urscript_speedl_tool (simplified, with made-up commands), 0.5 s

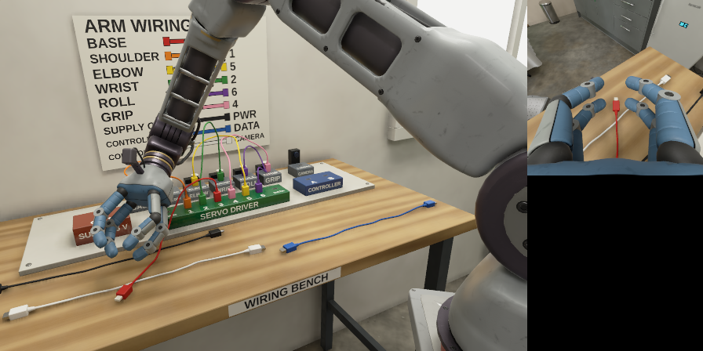R -239 289 500, -19 54 -82, -98 -1 21, 30, tips 18 -23 147, 18 23 147, -18 23 147, -18 -23 147. Camera 376, -1 34 94, 100 4 0

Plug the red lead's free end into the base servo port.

speedl(in_tool([-0.009, 0.002, 0.016, -0.01, 0.06, 0.03]), a=5)
rq_move(195)
set_thumb([0.000, 0.000, 0.000])
set_index([0.000, 0.000, 0.000])
set_middle([0.000, 0.000, 0.000])
set_ring([0.000, 0.000, 0.000])
